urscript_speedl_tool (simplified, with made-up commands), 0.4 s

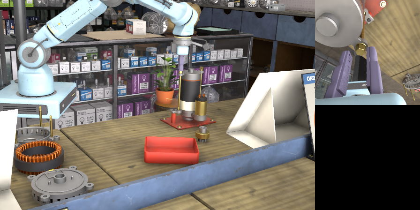R 100 295 1467, 0 100 -1, 6 0 -100, 24. Base. Camera 527, 1 29 96, 100 -3 0

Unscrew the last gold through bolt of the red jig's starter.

speedl(in_tool([0.000, -0.007, 0.020, 0.00, 0.00, -0.01]), a=5)
rq_move(255)
set_base([0.000, 0.000, 0.000])
